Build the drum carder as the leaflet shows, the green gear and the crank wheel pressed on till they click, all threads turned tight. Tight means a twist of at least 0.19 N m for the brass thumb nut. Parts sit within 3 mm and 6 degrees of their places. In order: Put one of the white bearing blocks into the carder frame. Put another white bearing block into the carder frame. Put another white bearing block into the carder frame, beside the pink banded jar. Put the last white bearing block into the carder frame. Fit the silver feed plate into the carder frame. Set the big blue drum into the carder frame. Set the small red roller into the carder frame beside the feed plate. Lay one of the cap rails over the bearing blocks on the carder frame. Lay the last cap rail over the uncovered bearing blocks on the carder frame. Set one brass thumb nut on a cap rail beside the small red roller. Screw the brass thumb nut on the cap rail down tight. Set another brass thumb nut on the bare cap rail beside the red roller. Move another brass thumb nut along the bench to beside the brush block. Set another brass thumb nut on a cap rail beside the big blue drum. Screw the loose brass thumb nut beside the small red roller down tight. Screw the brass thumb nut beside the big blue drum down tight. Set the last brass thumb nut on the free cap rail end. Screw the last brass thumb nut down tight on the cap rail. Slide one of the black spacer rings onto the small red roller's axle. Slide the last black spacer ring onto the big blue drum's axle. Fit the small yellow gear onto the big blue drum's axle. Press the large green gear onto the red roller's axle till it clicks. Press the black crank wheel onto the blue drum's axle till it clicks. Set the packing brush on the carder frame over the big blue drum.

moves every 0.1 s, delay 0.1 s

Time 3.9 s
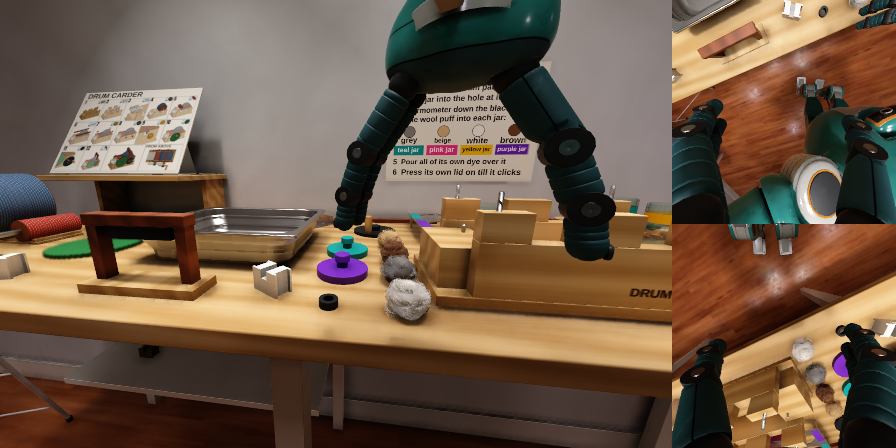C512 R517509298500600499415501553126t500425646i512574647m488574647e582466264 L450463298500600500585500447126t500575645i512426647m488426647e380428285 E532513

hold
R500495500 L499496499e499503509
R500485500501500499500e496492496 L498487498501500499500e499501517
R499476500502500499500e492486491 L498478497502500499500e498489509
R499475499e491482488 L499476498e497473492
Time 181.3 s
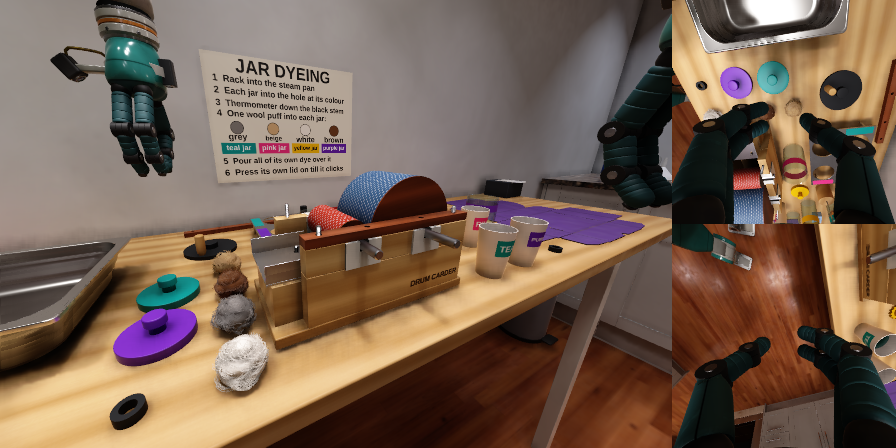C517 R560508296502600502482498598030t500476645i512523647m488523646e618455249 L432505348501600499473501596034t500526645i512475647m488475647e389451286 E509517

B497515546
B497518555
B496520562
B496522568
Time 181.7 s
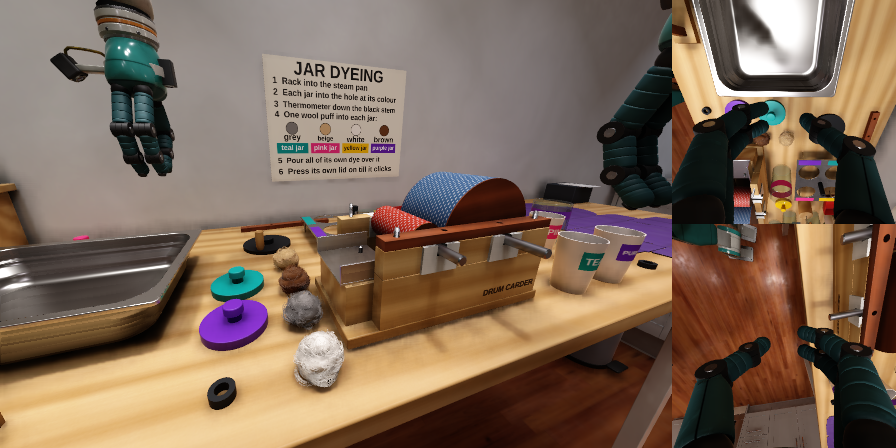C517 R560508296502600502482499598030t500476645i512523647m488523646e620455245 L432505348501600499473501596034t500526645i512475647m488475647e393451289 E509517

B495524573
B495525577
B495525579
B495525580
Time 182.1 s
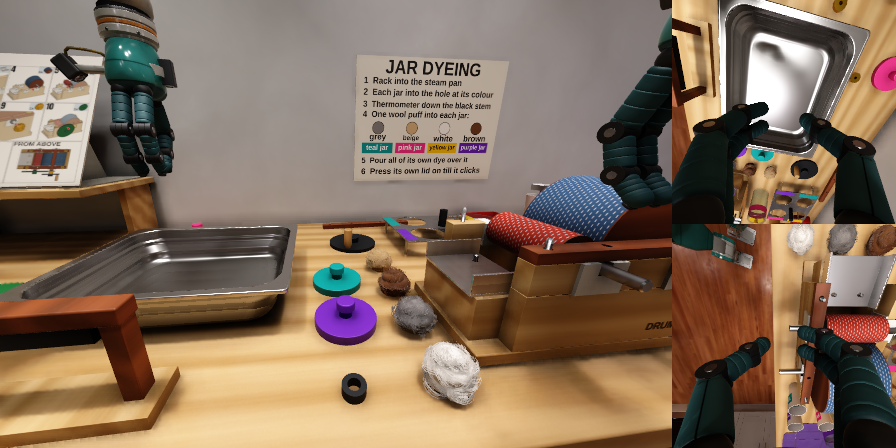C517 R560508296502600502482499598030t500476645i512523647m488523646e618455249 L432505348501600499473501596034t500526645i512475647m488475647e390451286 E509517

B495525580
B495525577
B495524573
B495522568
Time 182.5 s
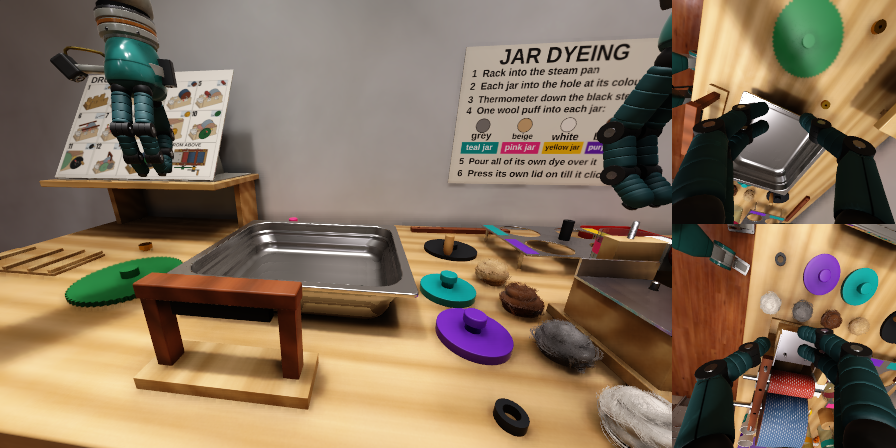C517 R560508296502600502482499598030t500476645i512523647m488523646e618455249 L432505348501600499473501596034t500526645i512475647m488475647e390451286 E509517

B496520562
B497517553
B498514545
L501500500500500501500 B498511536
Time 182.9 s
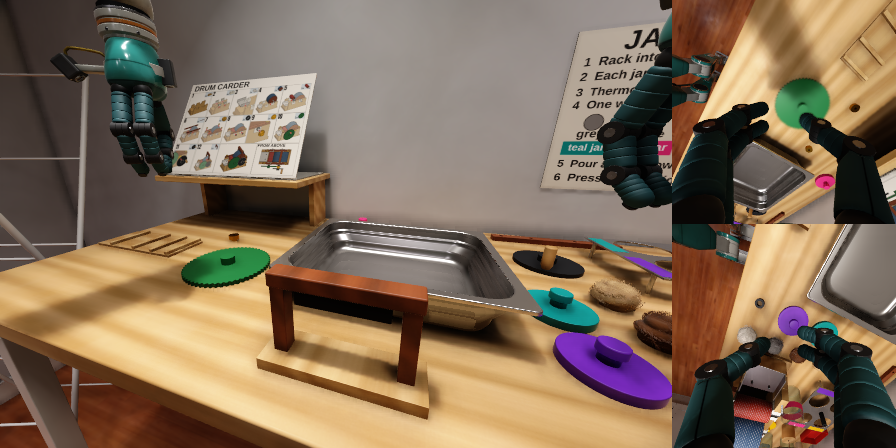C517 R560508296502600502482499598030t500476645i512523647m488523646e618455249 L433505348501600499473501596034t500526645i512475647m488475647e390451286 E509517

L501500500 B499508525
B499505514
B501502507
B504501510
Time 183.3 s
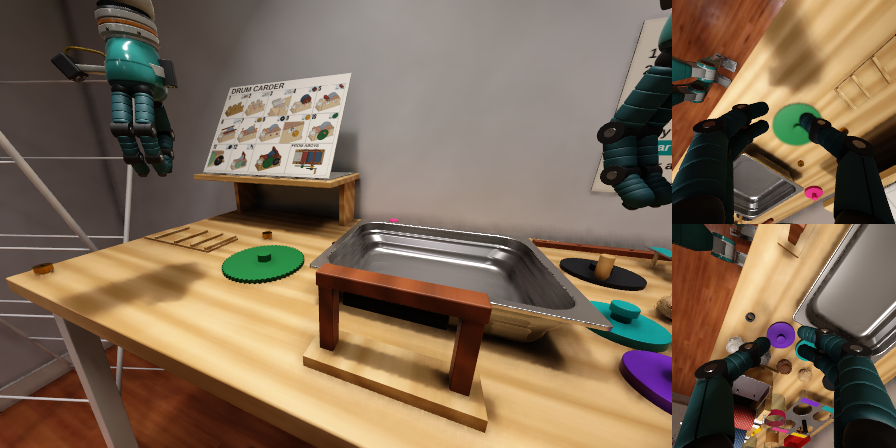C517 R560508296502600502482498598030t500476645i512523647m488523646e618455249 L433505348500600500473500596034t500526645i512475647m488475647e390451287 E509517

B509502521
B515503536
B520505548
B524507559
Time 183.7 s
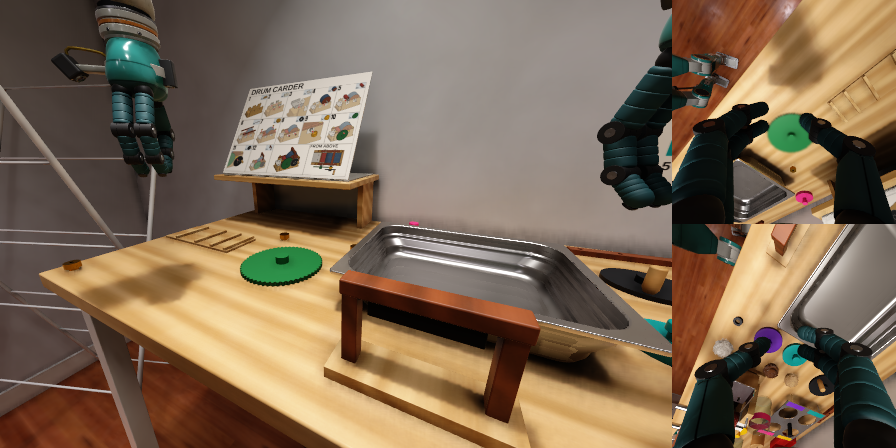C517 R560508296502600502482498598030t500476645i512523647m488523646e619455245 L432505348500600500473500596034t500526645i512475647m488475647e392451288 E509517

B527508566
B529508572
B530508575
B531508576
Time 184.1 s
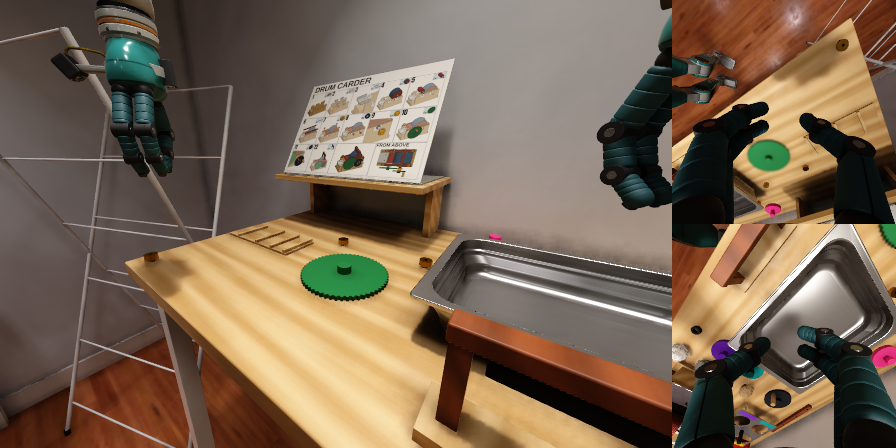C517 R560508296502600502482499598030t500476645i512523647m488523646e619455244 L432505348500600500473500596034t500526645i512475647m488475647e392451288 E509517

B530508574
B528508570
B526507563
B522506554
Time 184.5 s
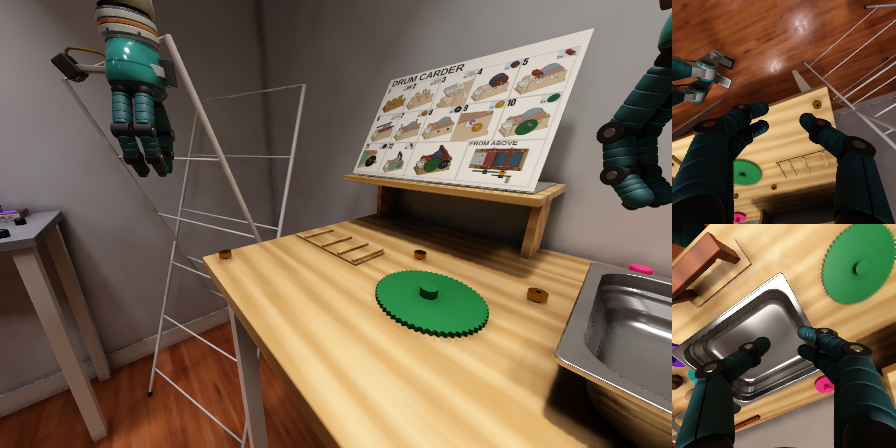C517 R560508296502600502482499598030t500476645i512523647m488523646e618455249 L432505348500600500473501596034t500526645i512475647m488475647e390451286 E509517

B518505543
B513503531
B507501518
hold
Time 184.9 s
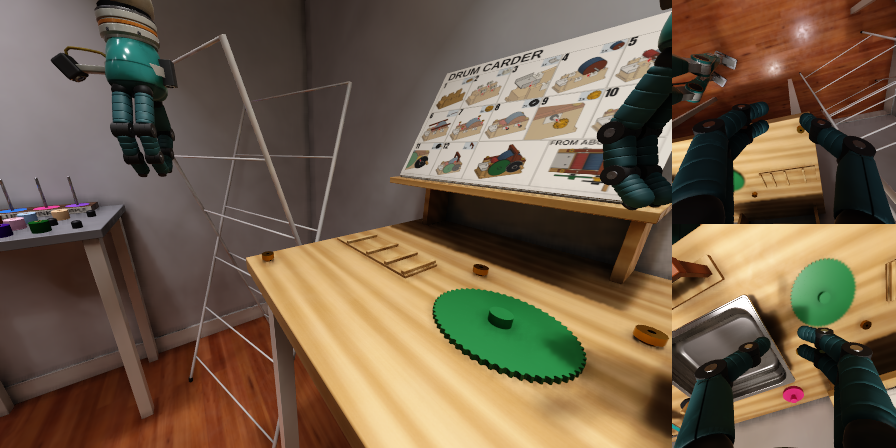C517 R560508296502600502482499598030t500476645i512523647m488523646e618455248 L433505348500600499473501596034t500526645i512475647m488475647e390451286 E509517

hold
hold
hold
hold
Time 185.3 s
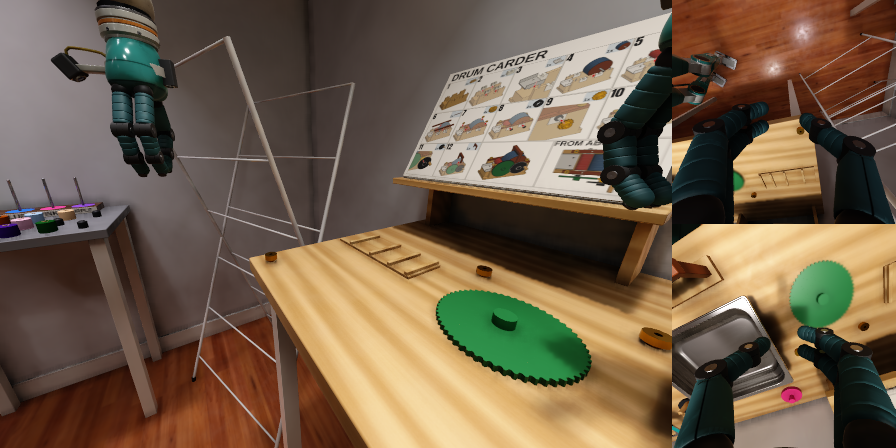C517 R560508296502600502482498598030t500476645i512523647m488523646e618455249 L433505348500600500473501596034t500526645i512475647m488475647e390451286 E509517

E495500
E476500
E445500
E411500
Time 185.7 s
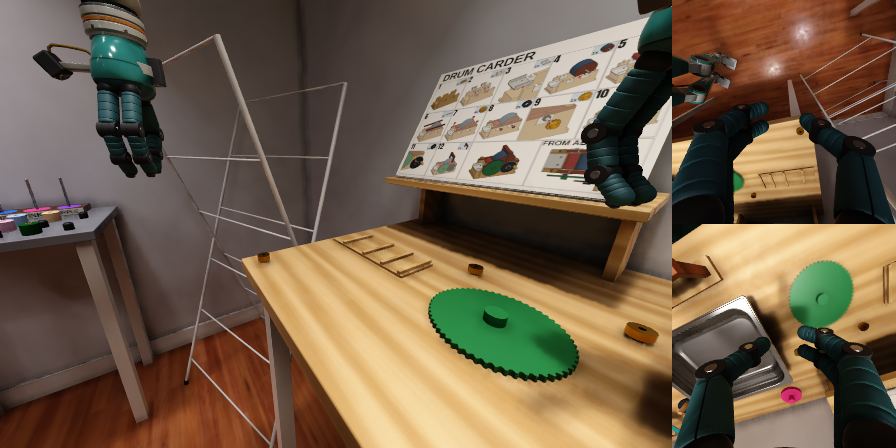C517 R555508302502600502474498597030t500476645i512523647m488523646e616455259 L423505342500600500465500594034t500526645i512475647m488475647e386451277 E504517

E383500
E367500
E365500
E377500
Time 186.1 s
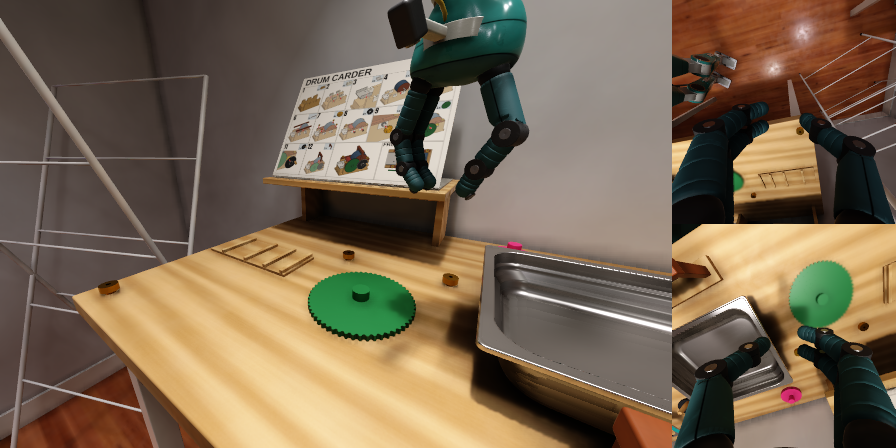C517 R512508321501600503429498570030t500476645i512523647m488523646e587455315 L378505290500600500422501563034t500526645i512475647m488475647e378451215 E474517

E404500
E440500
hold
hold
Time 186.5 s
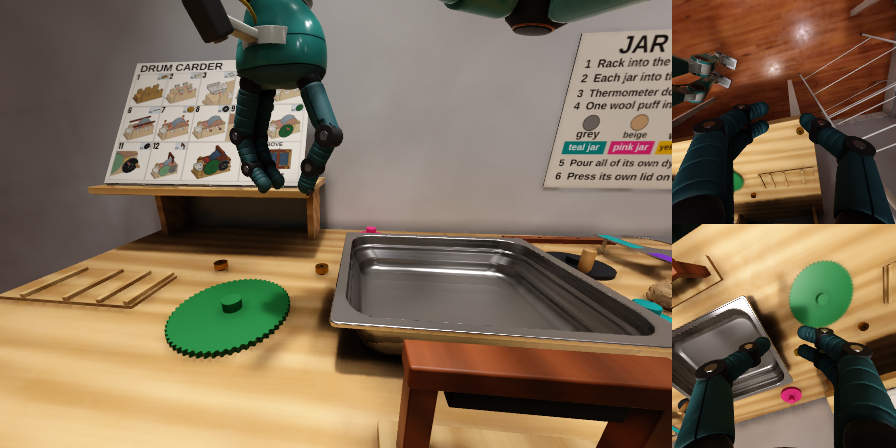C517 R483508321500600503410498543030t500476645i512523647m488523646e555455340 L366505248501600500406501534034t500526645i512475647m488475647e391451177 E455517

hold
hold
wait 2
R520502512500505500500t500496500i500504500m500504500
R540504523501511500500t500488500i500512500m500512500
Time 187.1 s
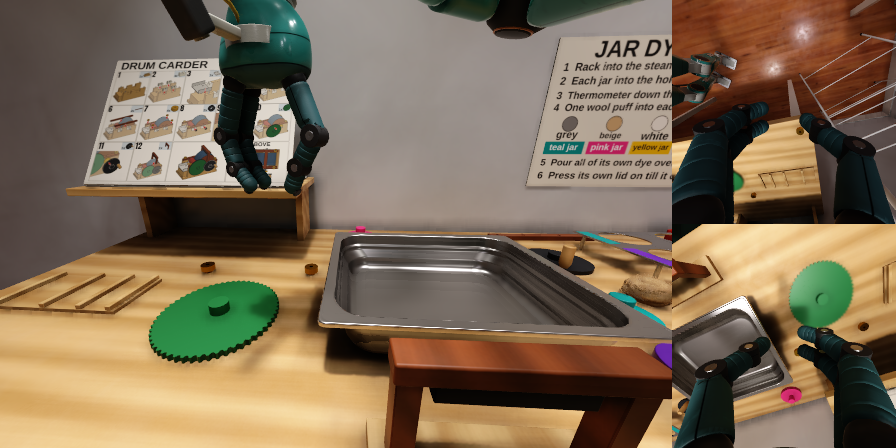C517 R482508321500600503410498543030t500476645i512523647m488523646e557455340 L366505246501600500406501533034t500526645i512475647m488475647e392451176 E454517

R549505528501513501500
R548505528501513501500
R547504527501513500500m500504500
R547504527501514500500
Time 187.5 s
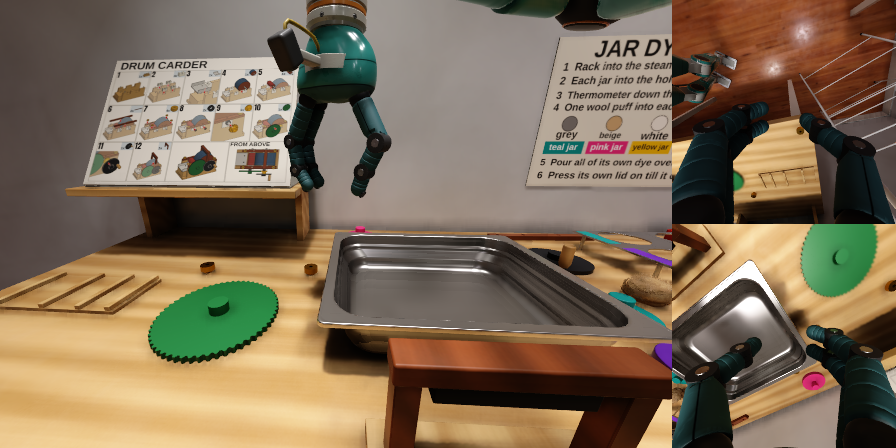C517 R503510333499600505420497559052t500465645i512534647m488534646e580453335 L366505246501600500406500533034t500526645i512475647m488475647e391451176 E454517

R547505527500514500500
R547505528500513500500
R547505528501513501500
R547505528502513501500
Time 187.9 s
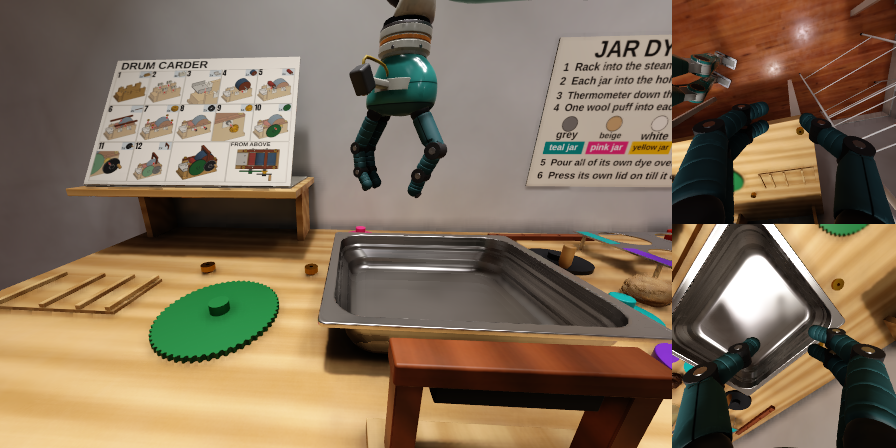C517 R524512345500600505433496574053t500464645i512535647m488535646e599449324 L366505246501600500406501533034t500526645i512475647m488475647e391451176 E454517

R547504528501513500500
R547504528501513500500
R547505528501513501500
R547505528501513501500e515494481
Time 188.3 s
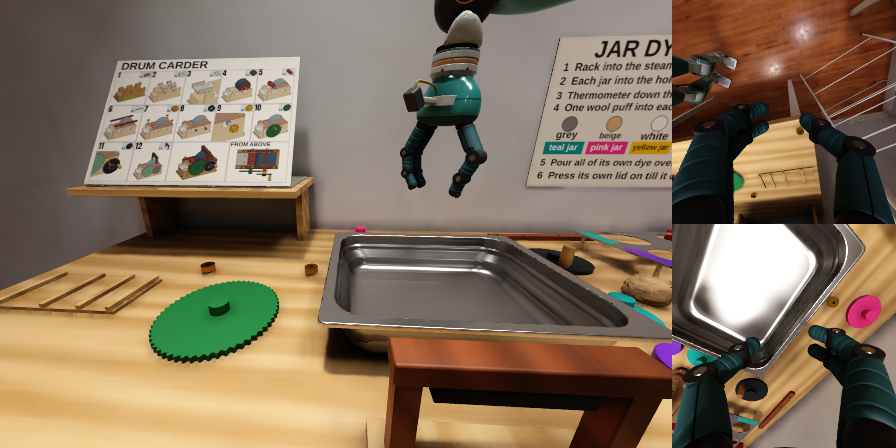C517 R544514357500600507449494586053t500464645i512535647m488535646e608444313 L366505246501600500406501533034t500526645i512475647m488475647e391451176 E454517

R547504528501513501500e512496484
R546504528501513501500e509497487
R547505527501513500500
R547505528502513501500
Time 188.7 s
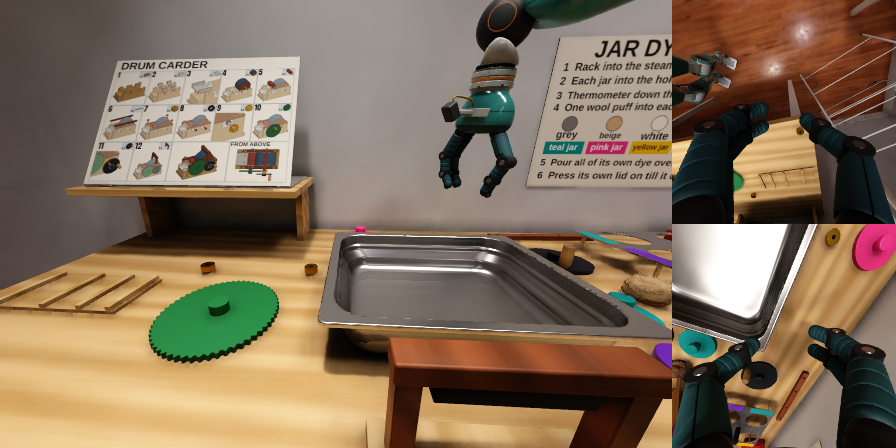C517 R565516369500600508467493594053t500464645i512535647m488535646e612442307 L366505246501600500406501533034t500526645i512475647m488475647e391451176 E454517

R547505528502513501500
R546506527501513501500
R544509527501513501500
R541512526501512501500
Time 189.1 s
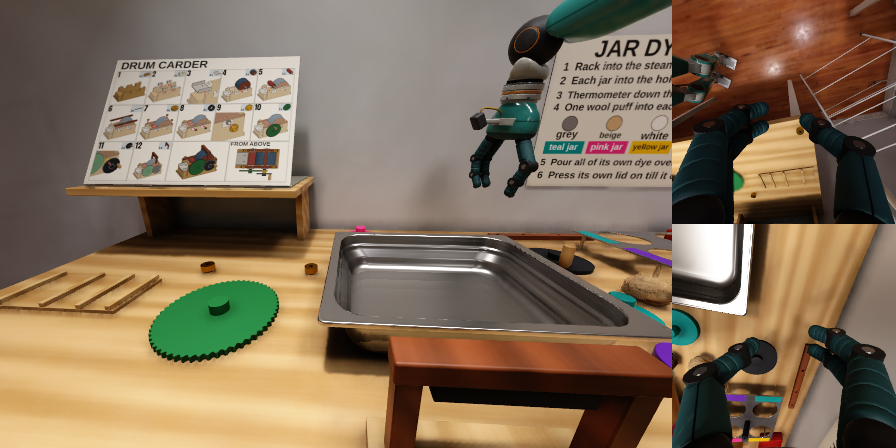C517 R587519382500600510488490599053t500464645i512535647m488535646e612442307 L366505246500600500406500533034t500526645i512475647m488475647e391451176 E454517

R538517524501510500500
R535522523501509500500
R529532520501507500500
R521539517501504500500
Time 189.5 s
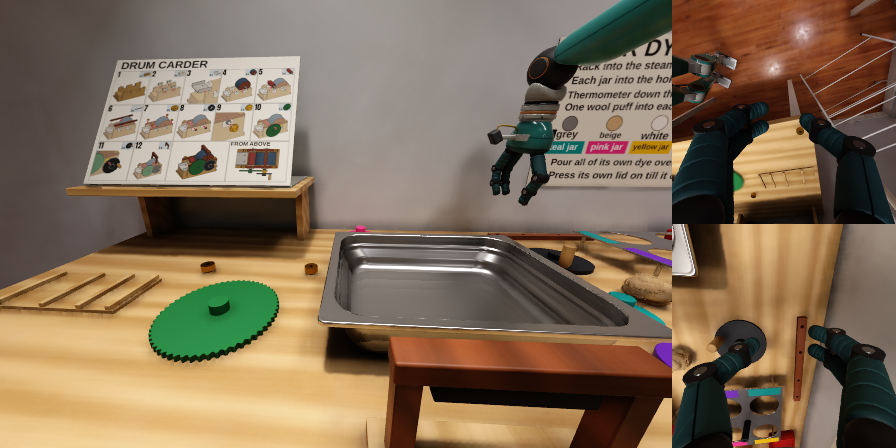C517 R601526390500599510501490599053t500464645i512535647m488535646e609447314 L366505246501600500406500533034t500526645i512475647m488475647e391451176 E454517

R513533511
R507521506
R503510502
R501504501
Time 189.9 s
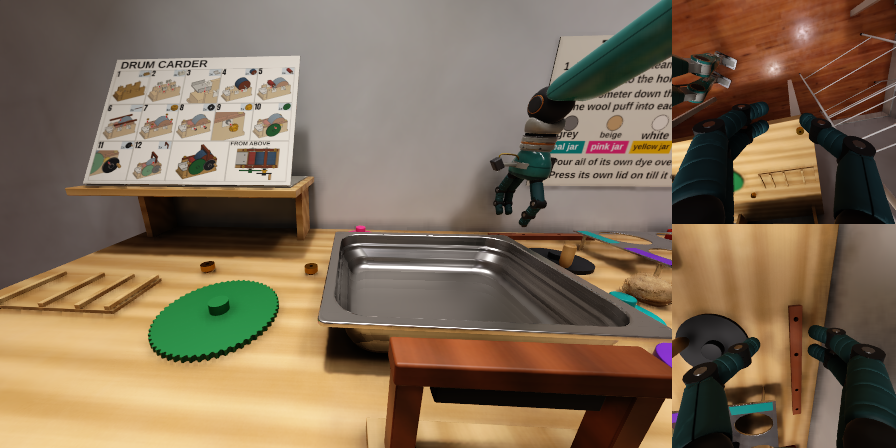C517 R607539394500599511502489599053t500464645i512535647m488535646e606451319 L366505246501600500406500533034t500526645i512475647m488475647e391451176 E454517

hold
hold
hold
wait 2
R501512504
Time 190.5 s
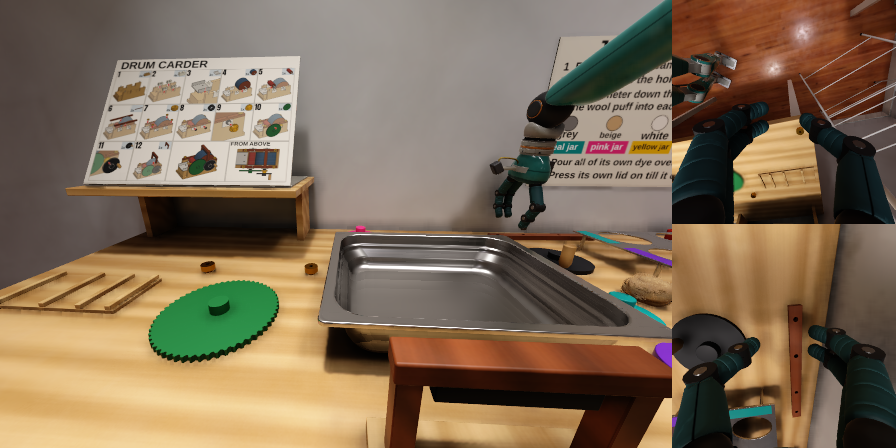C517 R607539394501599511502489599053t500464645i512535647m488535646e606451319 L366505246501600500406500533034t500526645i512475647m488475647e391451176 E454517

R503524508
R503529507
R502525504
R501515501
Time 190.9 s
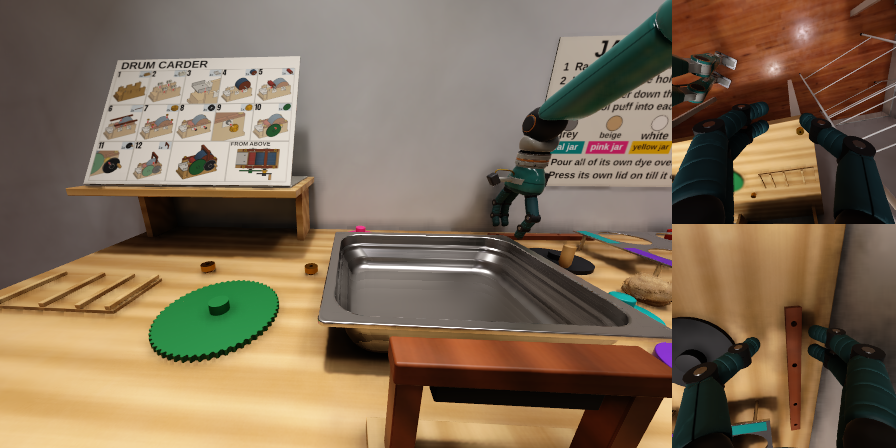C517 R608549397500599511502489599053t500464645i512535647m488535646e602457324 L366505246501600500406501533034t500526645i512475647m488475647e391451176 E454517

R500505500
hold
hold
Rt500503501i500495500m500496501
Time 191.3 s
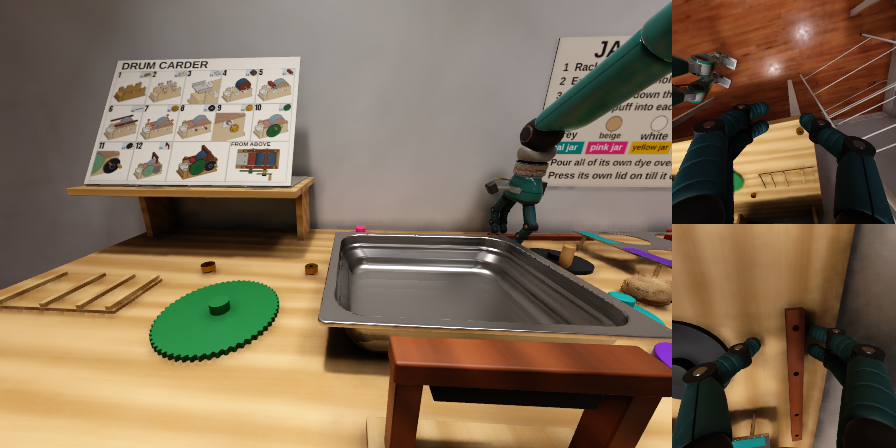C517 R608551397501599510502490599053t500465645i512535647m488535646e602458324 L366505246501600500406501533034t500526645i512475647m488475647e391451176 E454517

Rt500504500m500495500
Rt500505500i500495499
Rt500505500i500494500m500495500
Rt500505500i500495500m500495500
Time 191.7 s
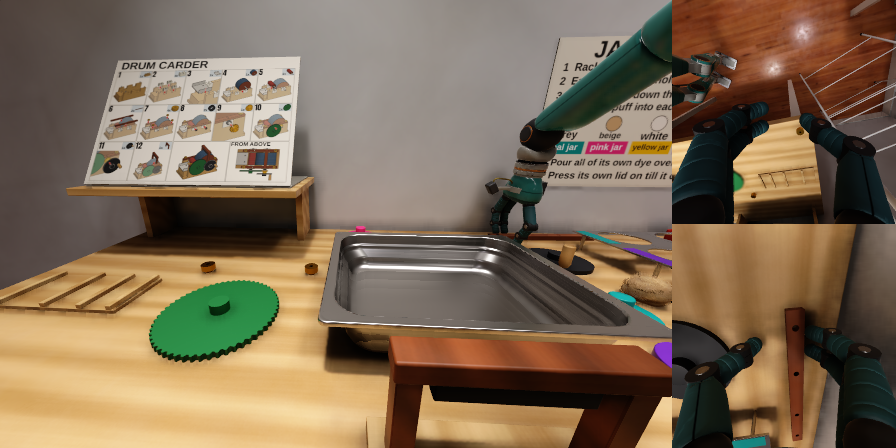C517 R608551397501599510502490599045t500468645i512530646m488530646e602458325 L366505246501600500406501533034t500526645i512475647m488475647e391451176 E454517

Ri500495500m500495500
Rt500505500i500495500m500495500
Ri500495500m500495500
Rt500505500i500495500m500495500
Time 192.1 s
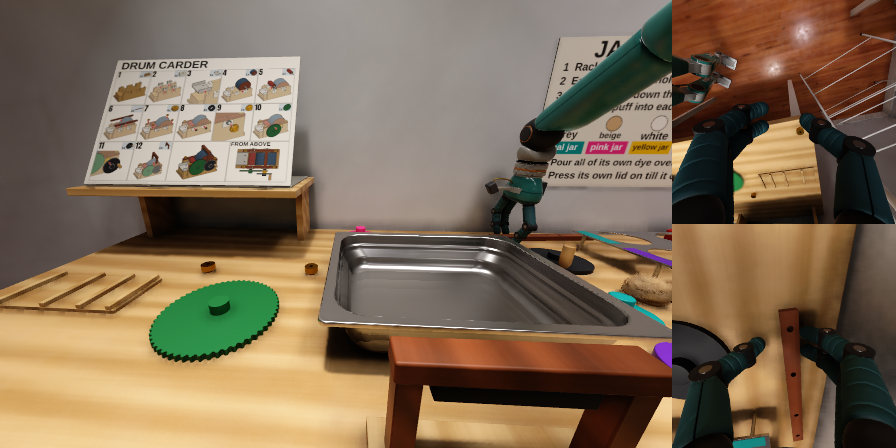C517 R608551397501599510502490599036t500472645i512524647m488525647e602458325 L366505246501600500406501533034t500526645i512475647m488475647e391451176 E454517

Rt500505500i500495500m500495500
Ri500495500m500495500
Rt500504500i500495500m500495500
Rt500504500i500495500m500495500
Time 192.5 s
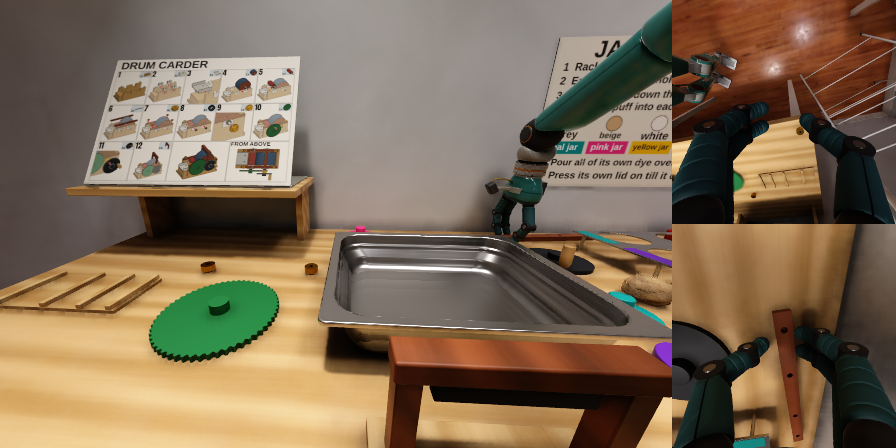C517 R608551397501599510502489599026t500476645i512518647m488519647e602458324 L366505246501600500406501533034t500526645i512475647m488475647e391451176 E454517

Rt500504500i500495500m500495500
Rt500504500i500495500m500495500
Rt500504500i500495500m500495500
Rt500501501i500495500m500499500
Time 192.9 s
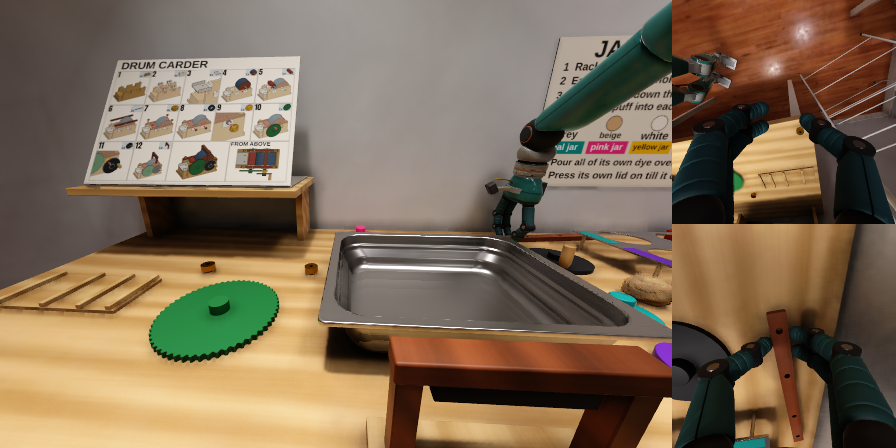C517 R608551397501599511502489599018t500479645i512513647m488515647e602458324 L366505246501600500406500533034t500526645i512475647m488475647e391451176 E454517

Rt500501500i500499499m500498499
Rt500516494i500488495m500487495
Rt500530484i500477488m500476488
Rt500539475i500469482m500468482
hold
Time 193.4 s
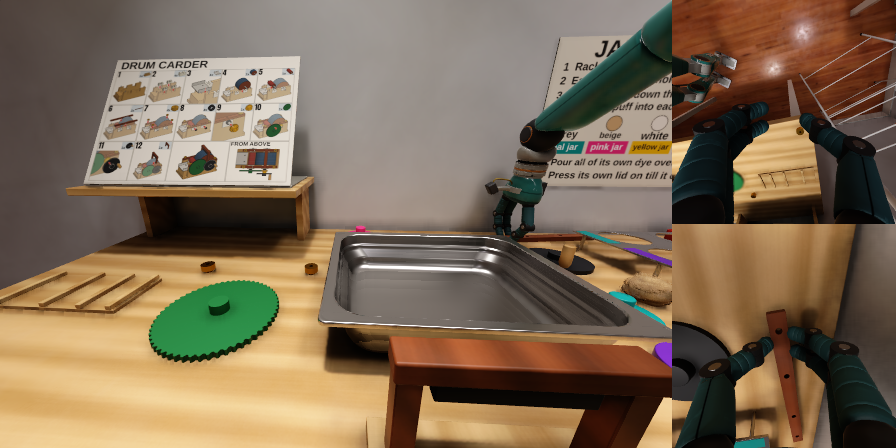C517 R608551397501599511502489599014t500481645i512511646m488513646e602458324 L366505246501600500406501533034t500526645i512475647m488475647e391451176 E454517

hold
R500486500t500536478i500469482
R500471499
R500459498500499500500
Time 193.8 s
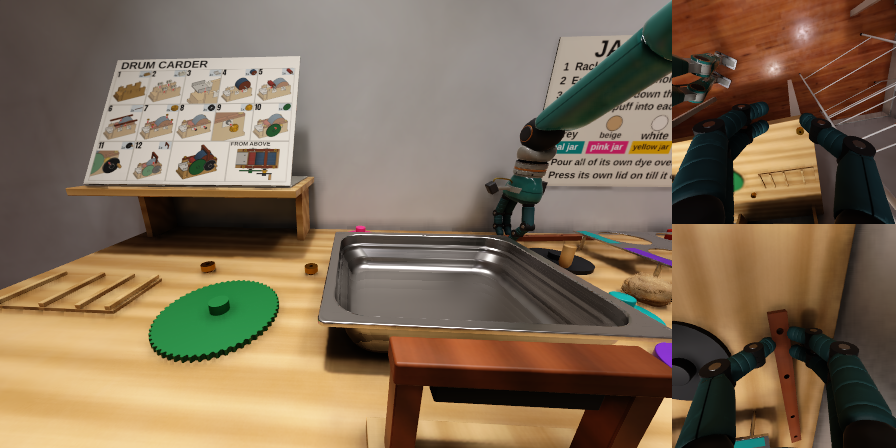C517 R608545397500599511502489599004t500491640i512512647m488513647e603455322 L366505246500600500406500533034t500526645i512475647m488475647e391451176 E454517

R499454496500498500500t500526484
R496454492500497500500
R491457489499496499500
R484462487499494499500
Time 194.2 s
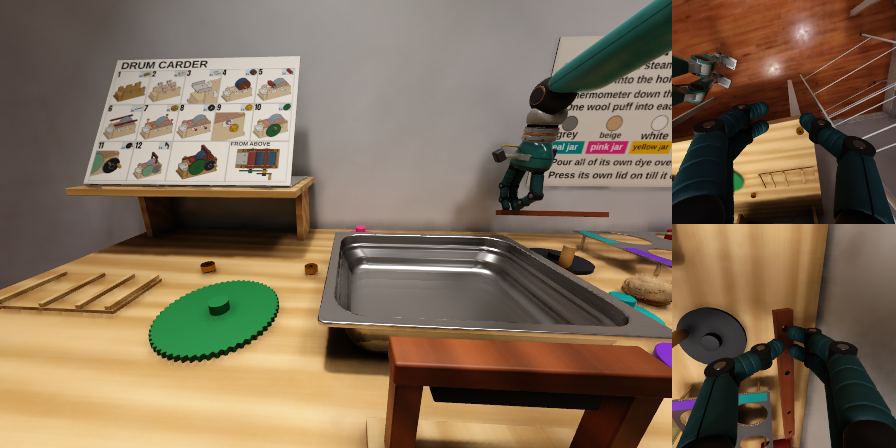C517 R606526394500599511498489599001t500492640i512512648m488509646e608447315 L366505246500600500406500533034t500526645i512475647m488475647e391451176 E454517

R478466485499493499500e511491484
R471472483499491499500t500521486i500466479m500486492
R466477482499490499500t500518489i500481489m500484492
R461482481499489499500t500486510i500507506m500510508
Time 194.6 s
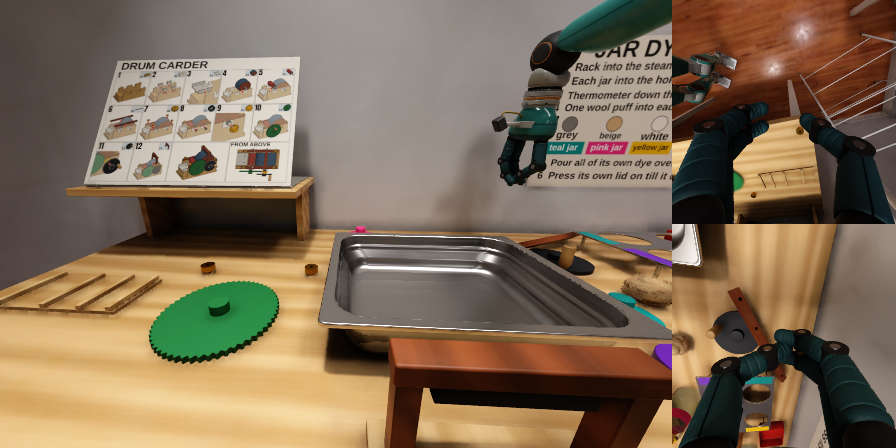C517 R596515388501599510487490599000t500500636i512498641m488497639e612444309 L366505246500600500406500533034t500526645i512475647m488475647e391451176 E454517

R457483481499489499500t500488510i500506506m500507507
R455484481498489499500t500491508
R460487484498490499500t500495505
R478493491499494500500t500501502
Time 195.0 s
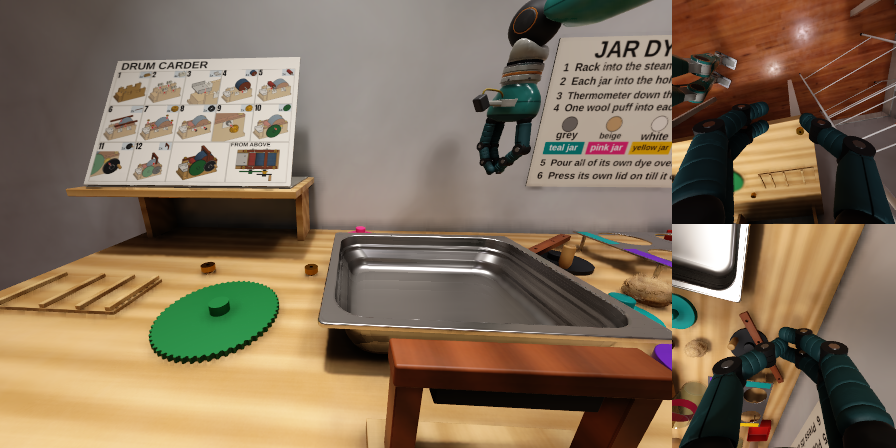C517 R575507379501600508470492595000t500492645i512504647m488504646e612443309 L366505246501600500406501533034t500526645i512475647m488475647e392451176 E454517

Rt500510495i500492496m500492496
Rt500524485i500480489m500480489
R500500500500500500500t500533475i500472482m500472482
Rt500528481i500477486m500477486
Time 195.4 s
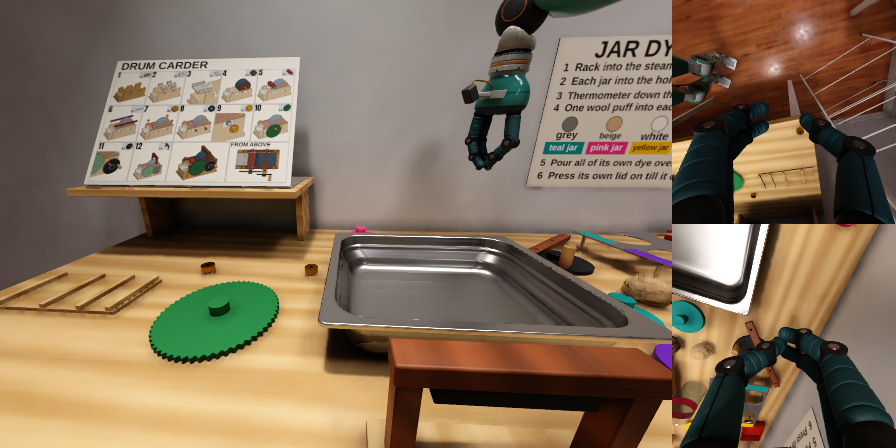C517 R574506379501600508468492594000t500497643i512500645m488500645e611443309 L366505246500600500406500533034t500526645i512475647m488475647e391451176 E454517

R495501500500498500500t500519487i500484490m500484490
R486502501499492500500t500507495i500495497m500495497
R471503503498485500500t500499500i500501501m500501501
R456504503498478500500t500496501i500504502m500504502
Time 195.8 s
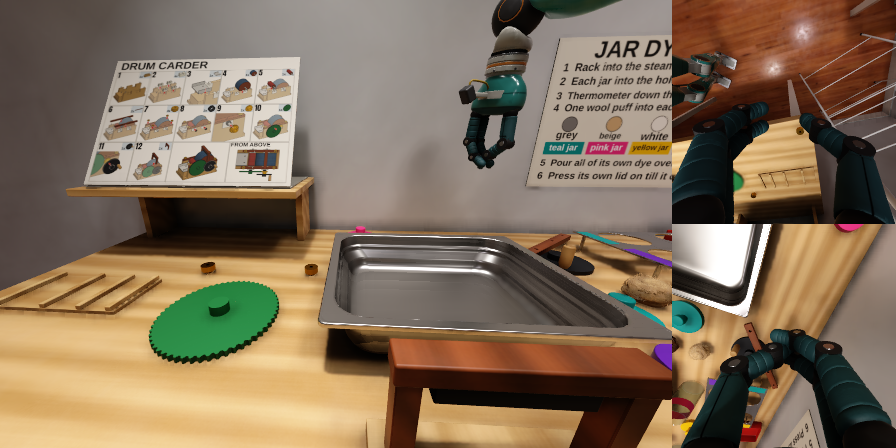C517 R570507379500600507461493592000t500503640i512494642m488494642e609445313 L366505246500600500406500533034t500526645i512475647m488475647e391451176 E454517

R444504501498471499500t500489504i500509505m500509505
R436502498497467499500t500490505i500510505m500510505
R431500494498464500500
R430498490499464500500t500491504i500511505m500510505e462510529
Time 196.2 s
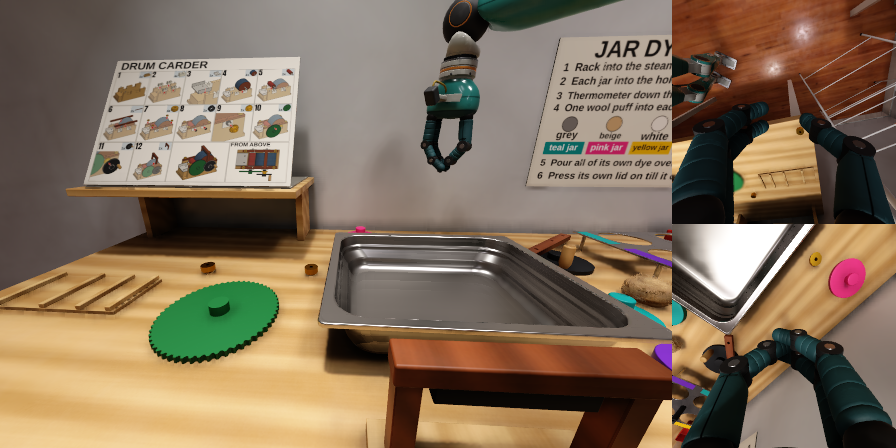C517 R541508378498600502421497561000t500501641i512497644m488497644e597450326 L366505246500600500406500533034t500526645i512475647m488475647e392451176 E454517

R434496487499465500500t500491503i500510504m500510504e460508525
R442494486500469500500e463506520
R453495486500474500500e468504515
R466496489500481499500t500492502i500509503m500509503
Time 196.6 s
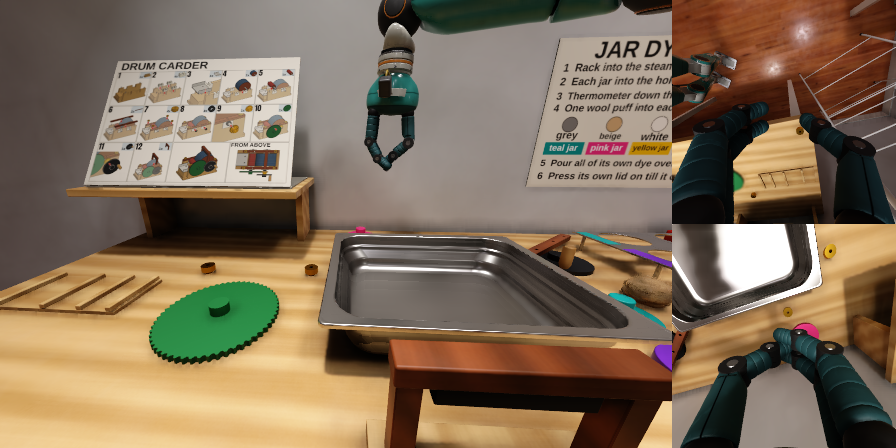C517 R518506374498600501403498523000t500501640i512497644m488497644e581453335 L366505246501600500406501533034t500526645i512475647m488475647e391451176 E454517

R481496493500489500500m500509504
R493499497i500510504m500510504
hold
Rt500492503
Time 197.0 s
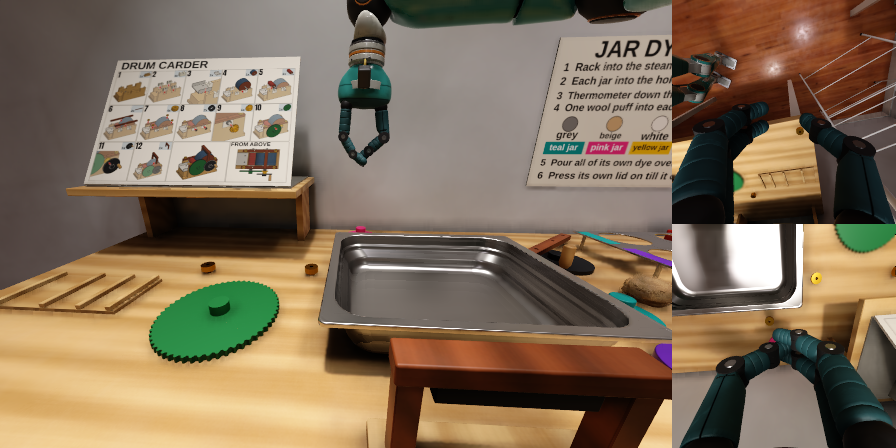C517 R510505371498600500400498508000t500501639i512496643m488496643e577453336 L366505246500600500406500533034t500526645i512475647m488475647e391451176 E454517

Rt500491503
hold
Rt500491502
R507508505t500488502i500513505m500513505
R518524513t500480504i500521506m500521506
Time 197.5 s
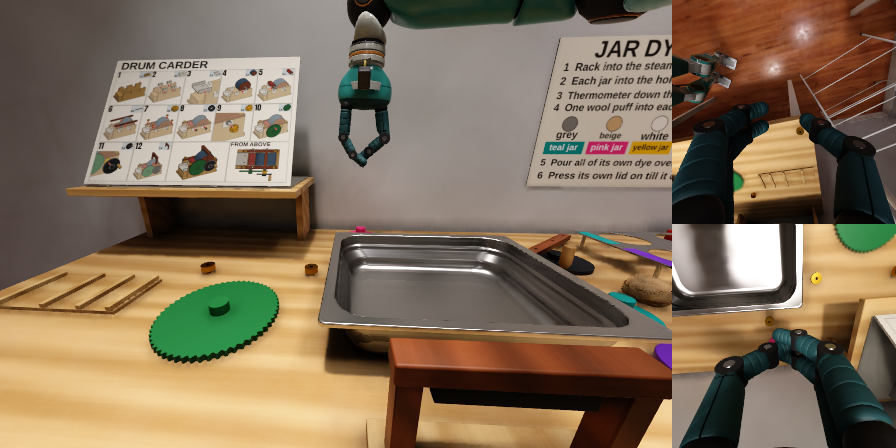C517 R510506371498600500400498509000t500500639i512496643m488496643e578454336 L366505246501600500406500533034t500526645i512475647m488475647e391451176 E454517

R523538518500500501500t500471505i500531507m500531507
R521544516t500468505i500533507m500533507
R515547511501500501500t500481502i500521502m500521502
R508549506501500501500t500493501i500509499m500509499
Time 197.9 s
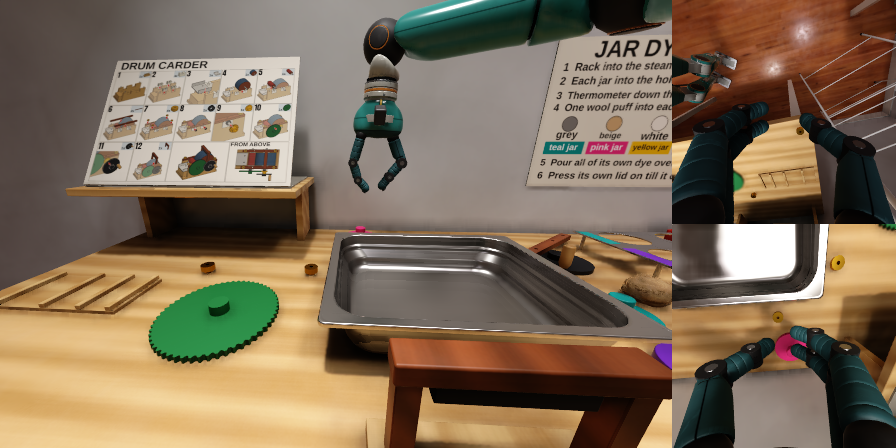C517 R519522378497600500400497509034t500472643i512523649m488523649e583458335 L366505246501600500406501533034t500526645i512475647m488475647e391451176 E454517

R503543503t500500501i500502499m500502499
R501529501t500502501
R500515500i500499499m500499499
R500507499t500502501i500499499
